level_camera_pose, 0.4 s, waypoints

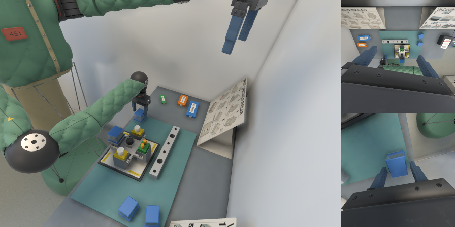R -105 671 712, 0 100 0, -90 0 44, 62. L 173 132 412, 0 100 0, -56 0 -83, 110. Base. Camera 740, 7 68 73, 99 -11 0
R474668428500600500410500544062 L543533353500600500444500417110 B500500500

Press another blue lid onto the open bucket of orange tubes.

R474672428500600500410500543062
